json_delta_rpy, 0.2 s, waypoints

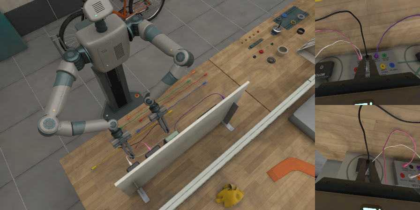R 670 -278 972, 70 -1 -71, 1 100 -1, 12. L 671 16 958, 70 0 -71, 0 100 0, 12. Base. Camera 1096 -351 2341, -39 28 -88, 62 79 -3

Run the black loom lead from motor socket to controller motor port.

{"right": {"position": {"x": 46.9, "y": -1.2, "z": -36.0}, "rotation": {"roll": -0.1, "pitch": -0.1, "yaw": 0.1}, "grip": 0.00}, "left": {"position": {"x": 46.6, "y": 0.3, "z": -44.3}, "rotation": {"roll": 0.0, "pitch": -0.4, "yaw": -0.4}, "grip": 0.00}}
